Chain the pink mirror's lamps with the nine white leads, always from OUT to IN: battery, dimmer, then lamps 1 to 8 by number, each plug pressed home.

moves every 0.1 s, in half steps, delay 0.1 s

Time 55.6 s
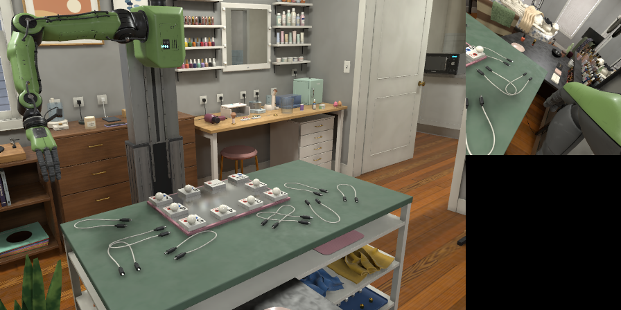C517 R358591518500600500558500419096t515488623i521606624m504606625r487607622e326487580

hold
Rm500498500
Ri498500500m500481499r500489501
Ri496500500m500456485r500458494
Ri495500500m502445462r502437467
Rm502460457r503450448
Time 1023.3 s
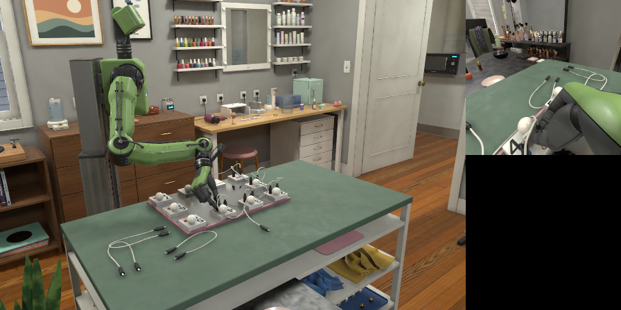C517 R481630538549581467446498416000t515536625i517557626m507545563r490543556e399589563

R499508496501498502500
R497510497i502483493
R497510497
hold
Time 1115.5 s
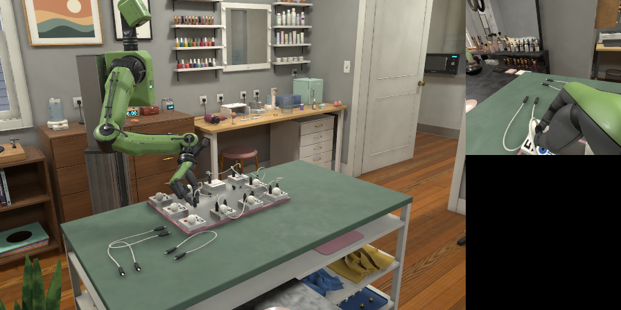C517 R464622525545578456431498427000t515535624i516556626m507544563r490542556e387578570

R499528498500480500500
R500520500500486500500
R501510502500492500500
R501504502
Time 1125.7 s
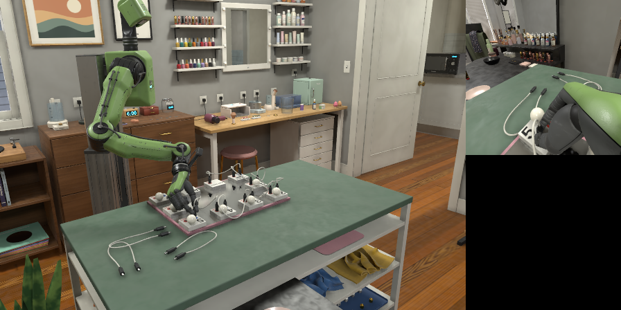C517 R463629525551578465445498417000t515535624i517556625m507543571r490540562e381577569

Rm500500497r500500497
hold
R500500500m500500497r500501497
R500500500500498500500
R500502500m500500497r500501498
R500504500500496500500
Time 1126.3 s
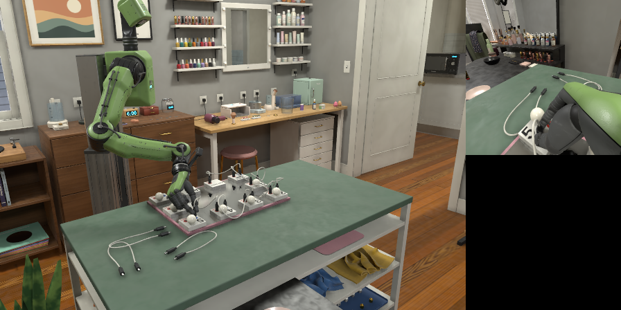C517 R463629525551578465445498417000t515535624i517556626m507544566r490541558e381576569

R500504500500496500500
R500506500500496500500m500501499r500501499
hold
hold
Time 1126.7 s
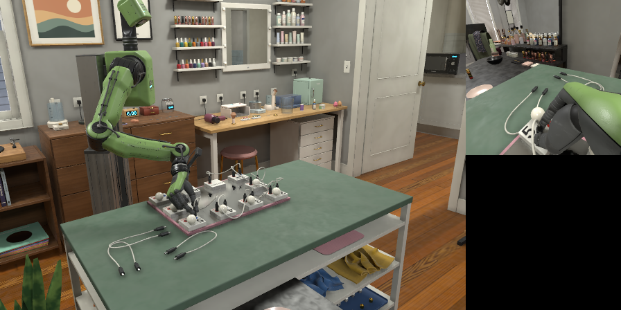C517 R463629525552578466447498415000t515535624i517556626m507544564r490542556e380576568

R499504498
hold
hold
hold
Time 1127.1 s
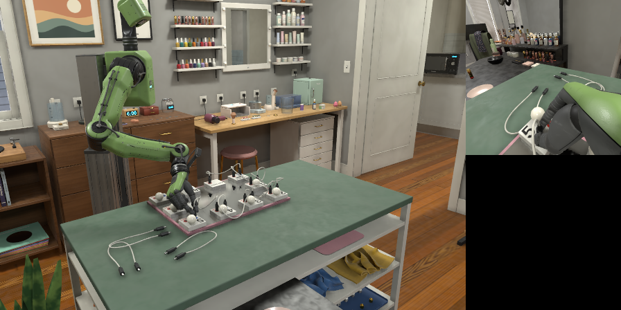C517 R463629525552578466447498415000t515535624i517556626m507544563r490542556e380576568

R502506499501498502500t503517494i502483493m500501499r500501500
R502508496501494502500t503518494i502482493
R502508496
hold
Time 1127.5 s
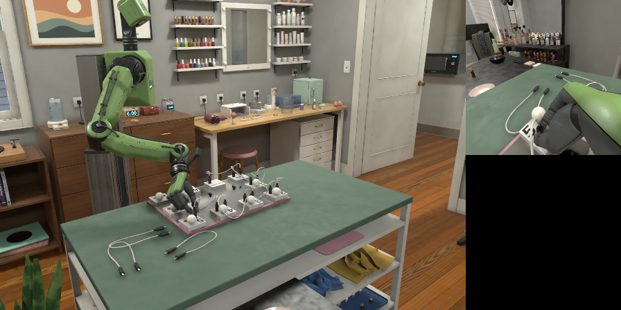C517 R463630525553578467449498414000t516535624i516556626m507545562r490543556e380575568

Ri503482492
hold
Rt502519492i504480491
R500508497500498500500t502521492i504479491
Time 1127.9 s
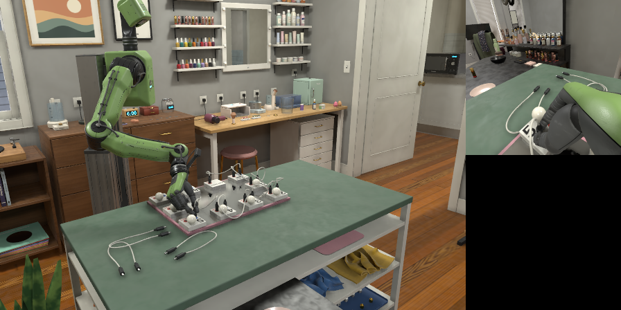C517 R464630525553578467450498414000t516535624i516556625m507545562r490543556e380575568

R500512497500494500500t502522491i504478490
R500512497501492502500
R500514497501494502500
hold
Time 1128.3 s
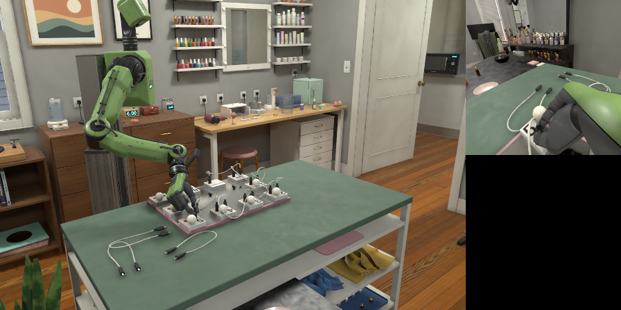C517 R464630525554578469453498412000t517536624i518556625m507545562r490543556e379575568

hold
hold
R499512496501496502500t502523490i503475488
R499514496501494502500t502524490
R499516496501494502500
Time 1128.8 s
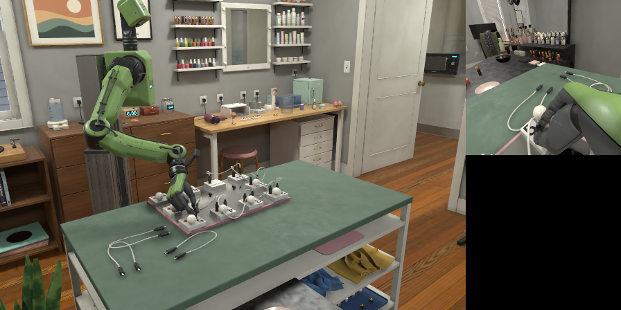C517 R464630525555578470454498411000t517536623i518557625m507545562r490543556e379574567

R499514496501494502500
hold
hold
R500512497503500500500
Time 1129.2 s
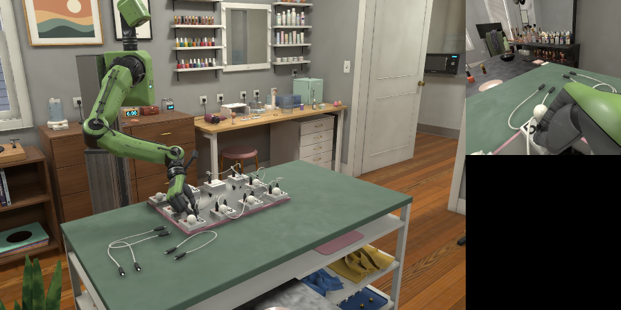C517 R464631525556578472458498409000t517536624i516556625m507545562r490543556e378573567

hold
hold
R502508496501500502500
R503504497t501518493i504480492
R503504497t500506498i501493498
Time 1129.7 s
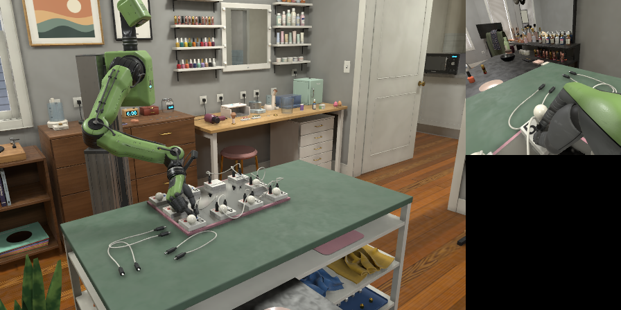C517 R464631525556578472458498409000t517536624i516556625m507545562r490543556e378573567

R503504497500500500500t500499500i500501500
Rt501498500i500502500
Rt501497500i500503499
Rt500496500i499503500
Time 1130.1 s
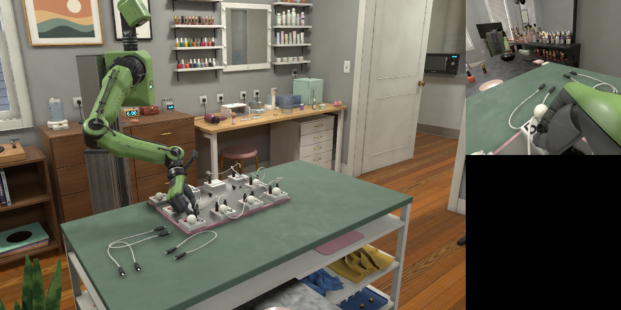C517 R464632524556578472458498409003t517534624i516559626m507545562r490543556e378573567

Rt499494500i499507500m500499505r500498504
Rt498496500i499505500m500497506r500499505
Rm500499507r500499505
Rt499499501i500501500m500500503r500499505
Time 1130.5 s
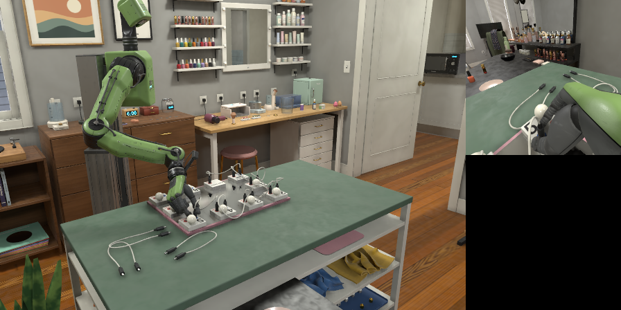C517 R464632524556578472458498409011t516528624i515565625m507543567r490542560e378573567

R500498500m499500502r500499505
R493488504497500500500m499500502r500499504
R484476508494500499500i500501500m499501503
R470464514492502499500m500500502
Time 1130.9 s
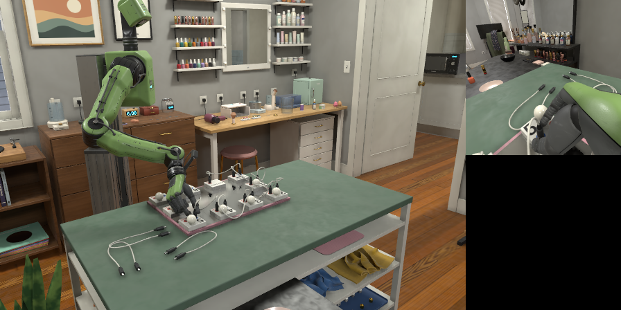C517 R463630525556578471458497409012t515527625i515565625m506543571r490541566e377572566

R461456519489502499500m500500502
R460448520486502499500m500500502
R466448518484502500500m500500502
R480452504482500510500
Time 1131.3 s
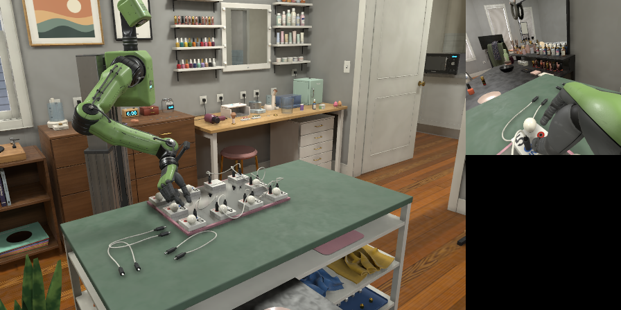C517 R456621528556574464457490410012t515527625i515566625m506543573r490540566e374559560

R496456485479498522500
R507456474477496529500
R507454468477496532500
R506450466477498532500
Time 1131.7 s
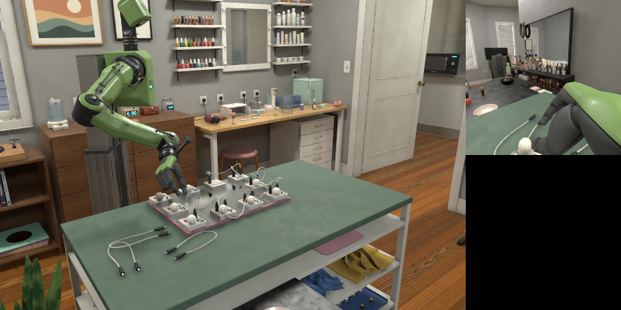C517 R454612525546576454462471412012t515527625i515566625m506543574r490540566e378551556

R505448465478500533500
R502450462478502533500
R498452460481502534500
R492458460484504534500
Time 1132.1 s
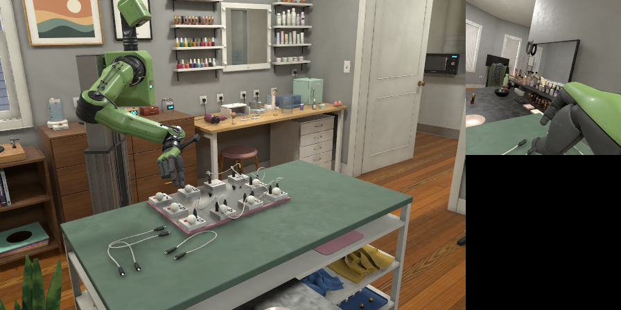C517 R454602517527578443471450418012t515527625i515566625m506543574r490540566e381548555

R486466457485506536500
R480474460491508536500
R475484461494508536500
R470492460497510537500
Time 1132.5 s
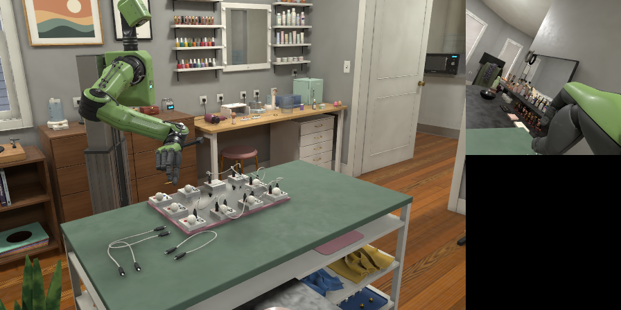C517 R450595508504577436482438424012t515527625i515566625m506543574r490540566e384547554

R467496457498508538500
R466500458501508538500
R464502457502508537500
R463504455505510537500
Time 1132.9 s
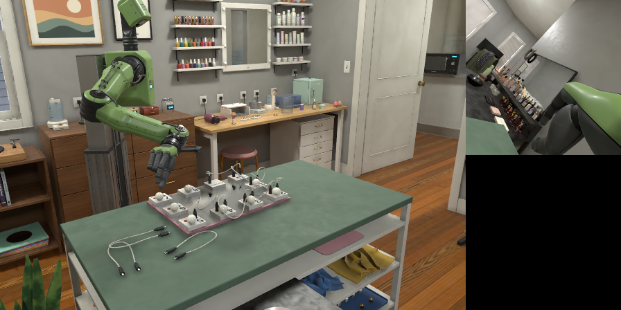C517 R443595499480574436496434425012t515527625i515566625m506543574r490540566e384548555

R463504453507510536500
R463504453509508536500
R462502451509506536500
R459500448512506537500
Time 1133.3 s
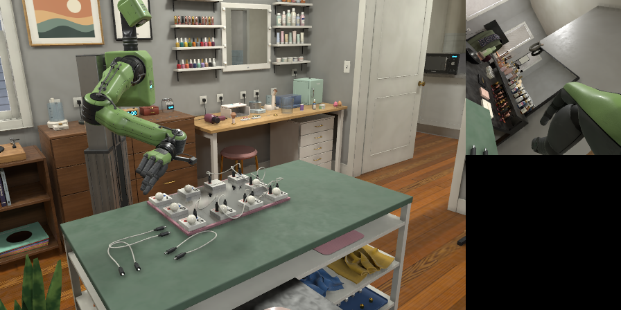C517 R434596490457570443507440421012t515527625i515566625m506543574r490540566e385550555

R458500446514504535500
R457502445515502534500
R456502443515500534500
R454500442518500534500
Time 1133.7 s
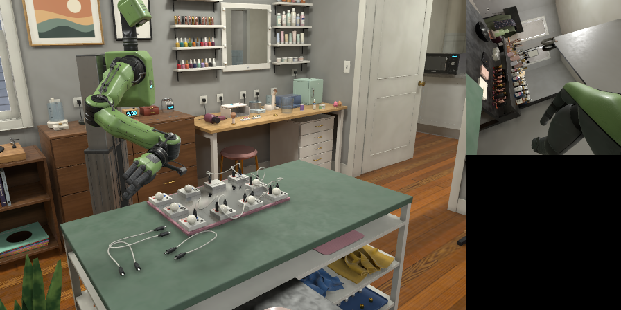C517 R424596479439562451519451415012t515527625i515566625m506543574r490540566e386552556

R453500443520498533500
R453502443520494533500
R454502445520492530500
R462500454516492523500
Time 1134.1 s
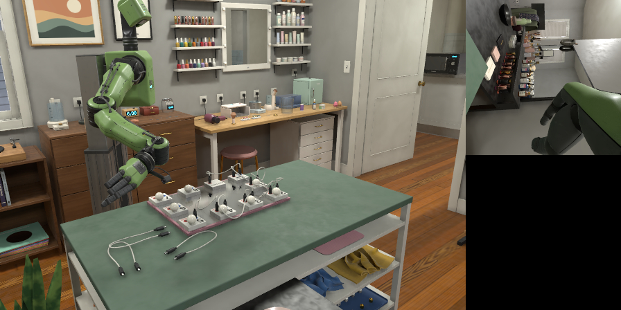C517 R414596467426552458530470410012t515527625i515566625m506543574r490540566e389553556

R472500466511494517500
R486500483505496509500
hold
hold
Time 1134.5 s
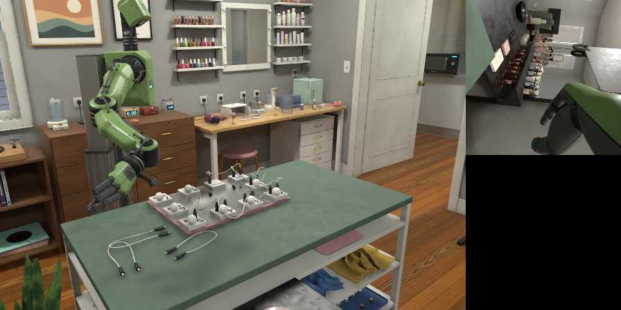C517 R409596461422548459536480409012t515527625i515566625m506543574r490540566e390553556

hold
R500508500500500500500e500510500
R500524500e500524500
R500536500e500536500
R500532500e500534500
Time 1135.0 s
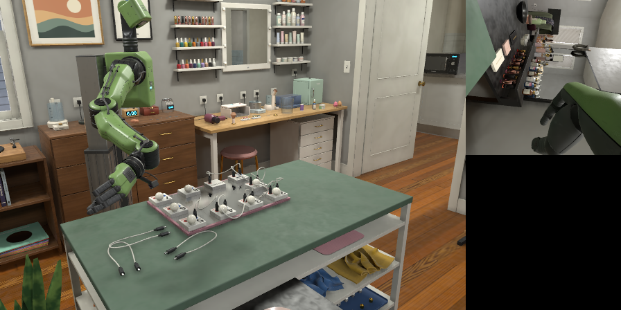C517 R409598462422548459536480409012t515527625i515566625m506543574r490540566e390555556

R500518500e500520500
hold
hold
hold
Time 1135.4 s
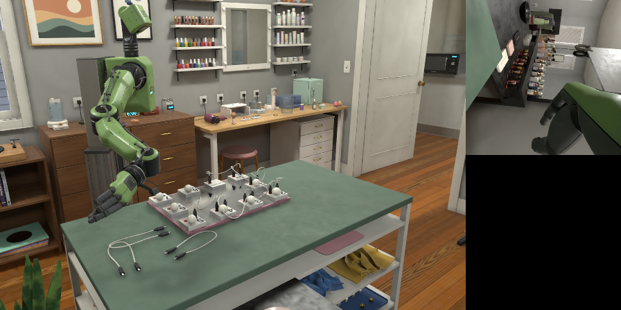C517 R409602461422548459536480409012t515527625i515566625m506543574r490540566e390560556

B500500505
B500500514
B500500521
B500500516
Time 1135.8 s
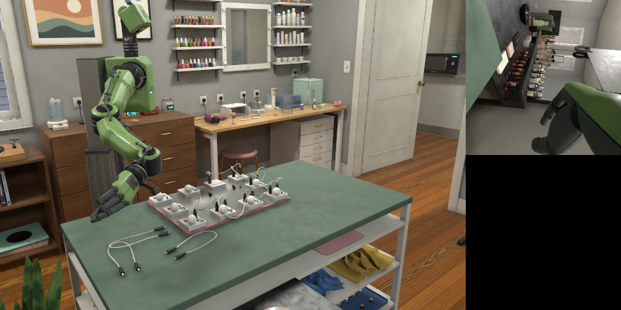C517 R412602462423548458537480409012t515527625i515566625m506543574r490540566e392560556

B507500508
B521500505
B537500507
B548500508
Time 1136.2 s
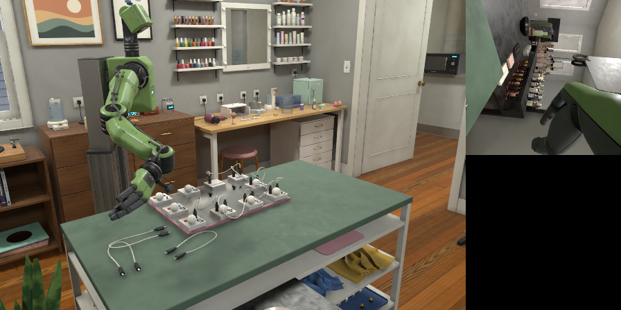C517 R423602464425548454541480411012t515527625i515566625m506543574r490540566e401560557

B554500511
B552500512
B543500510
B528500507
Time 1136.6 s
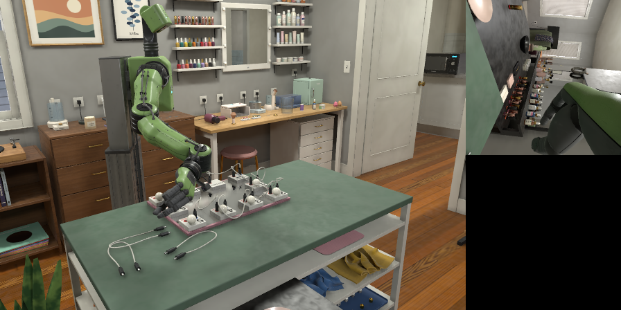C517 R453602467426547452544480413012t515527625i515566625m506543574r490540566e425560559

hold
hold
R492498499
hold
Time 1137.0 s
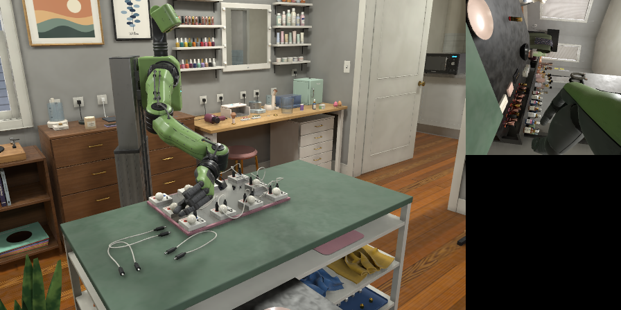C517 R462602467427547451545480413012t515527625i515566625m506543574r490540566e433560560

hold
hold
hold
hold
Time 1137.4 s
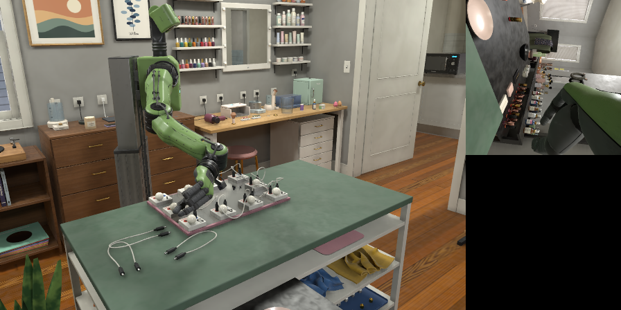C517 R463602468427548451545480413012t515527625i515566625m506543574r490540566e434560560

hold
hold
R496532517505500503500
R490564532511500507500
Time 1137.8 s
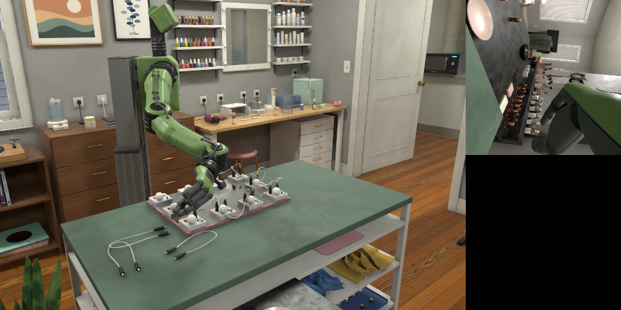C517 R462602468427548451545480413012t515527625i515566625m506543574r490540566e434560560

R488584536512496505500
R493582532513494503500
R495578528513492500500
R495568522512492498500
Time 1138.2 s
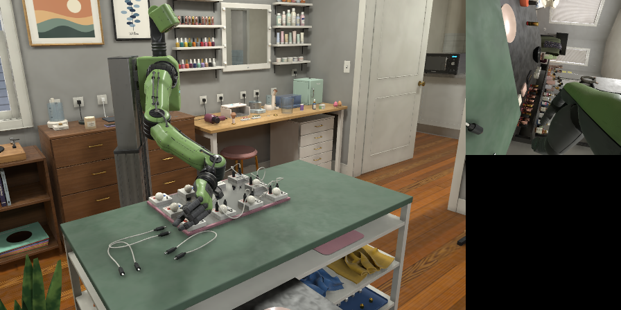C517 R460617474427549453548489413012t515527625i515566625m506543574r490540566e432566562

R496550517509494498500
R498532510506496498500
R499516506
hold
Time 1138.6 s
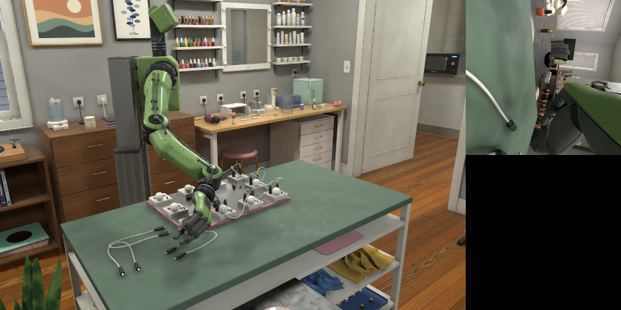C517 R460628478429553453552493415012t515527625i515566625m506543574r490540566e430571564

hold
hold
R501530504505496493500
R501560507510492487500
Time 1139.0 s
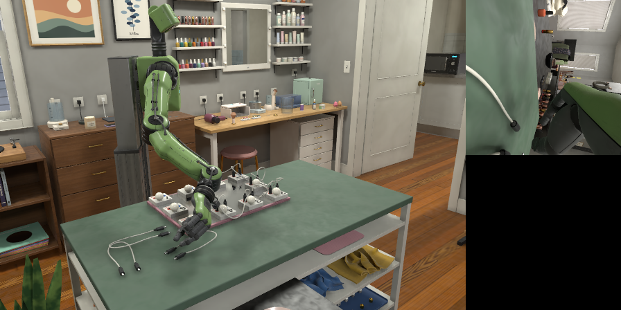C517 R460629478430554453552494415012t515527625i515566625m506543574r490540566e430571564

R498562507510492487500
R500540503508494491500
R500520500
hold
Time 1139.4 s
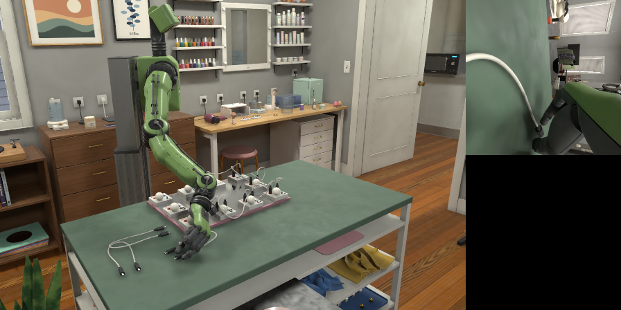C517 R460640479436562453555495417012t513527625i515566625m506543574r490540566e430575566

hold
Rt503505500i500496500
Rt503506500
Ri500495500
Rt503507500i501494500
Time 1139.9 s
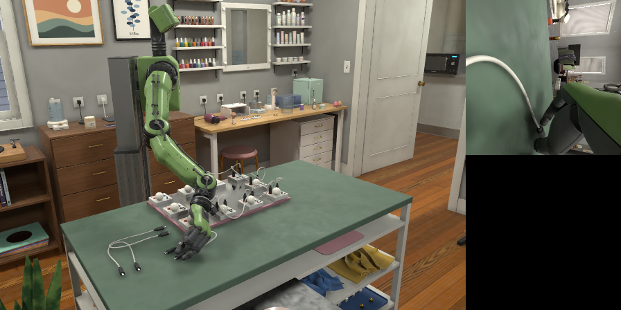C517 R460640479437562454556495417010t512529625i515565626m506543574r490540566e430575567

Rt503506500i501494500
Rt503506500i501493500
Rt502506499i501492499
Rt502506500i501490499
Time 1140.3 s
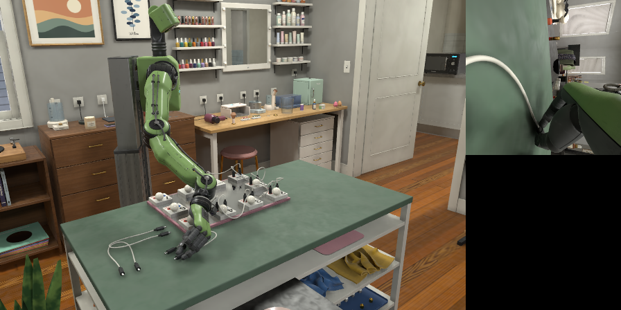C517 R460640479437562453556494417002t513535625i515562627m506543574r490540566e430575567

Rt502503499i501492498
Rt502508497i502488496m500500498r500500499
Rt503513495i503484494m500500497r500500497
Rt503514495i503483494m500500497
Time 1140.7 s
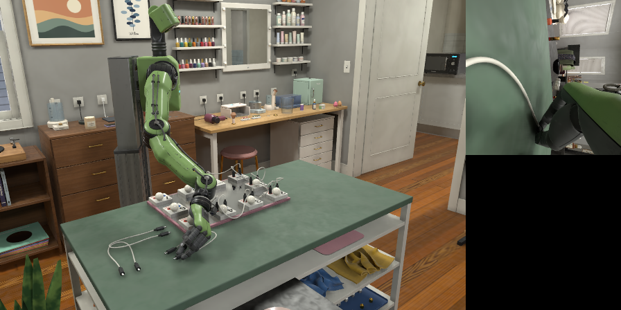C517 R460640479437562453556494417000t513537625i515560627m506543574r490540566e430575567

Rm500500497r500500497
R498506501i503483494m500500497r500500497
Rm500500497
Rm500500497r500500497
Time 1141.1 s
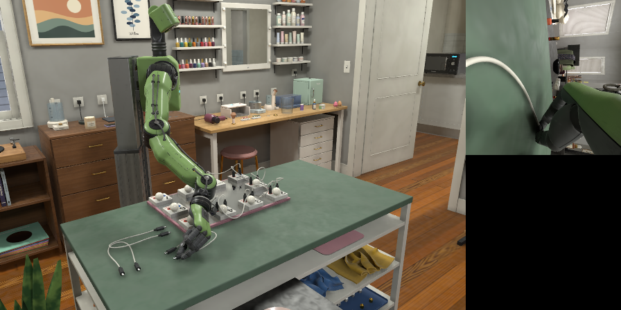C517 R460640479437562453556494417000t514538624i515560627m506544570r490540562e430575566

hold
Rt502512496m500500497r500501497
hold
Rm500500497r500501498
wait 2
R498504501i503482494m500501498r500501499
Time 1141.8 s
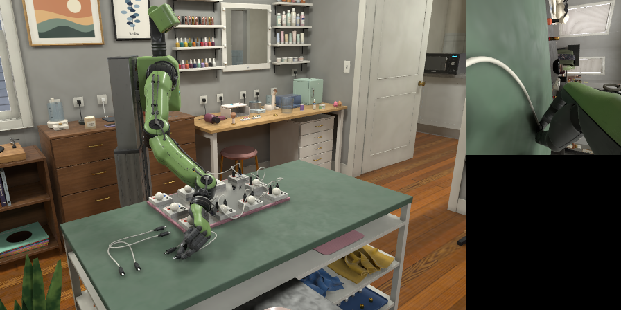C517 R460640479437562453556494417000t514538624i515560627m506544564r490542557e430575566

R498498501500500503500
R498488501497502503500
R498474501494504505500
R501466502493504504500t501509497i502488496
R501472502494502505500t501506498i502491497m500500501
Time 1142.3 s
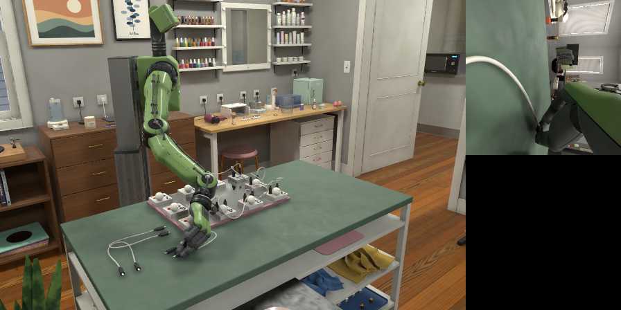C517 R460638479435560453555494417000t514537624i516558626m506545562r490543556e429574566

R500480500t501507498m500500502r500500501
R500490500498502501500i501492497m500499503r500500502
R500496500
R500498500500500500500
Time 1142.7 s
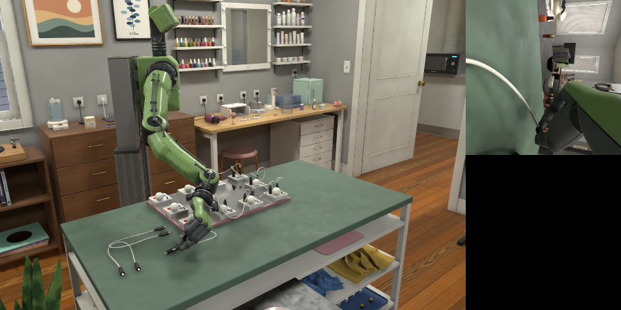C517 R460633479433557452554492416000t513536624i516558626m506545564r490543557e428572565

hold
hold
R498490501e500490500
R498474501e500474500
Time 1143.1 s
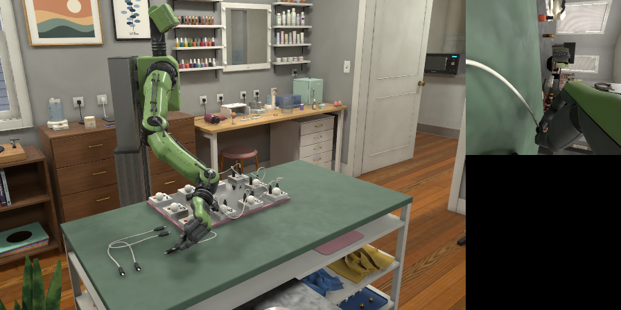C517 R460633479433557452554492416000t514536624i516558626m506544565r490543558e428572565

R498456501e499458498
R500452503e500452500
R500456503e500456500
R498472501e500472500
